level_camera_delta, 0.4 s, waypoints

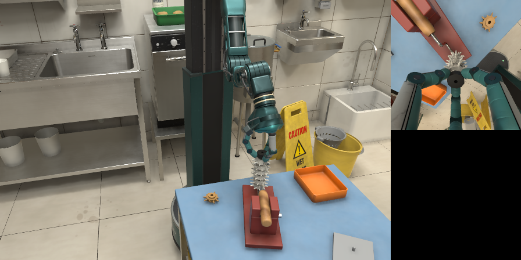R 190 563 817, 0 100 -1, -32 1 95, 25, tips 0 -21 152, 17 10 152, -19 11 152. Base. Camera 1591, -1 50 86, 100 2 0

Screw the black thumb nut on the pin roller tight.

R500499499501479500504t500498500i501501500m499501500 B500500501
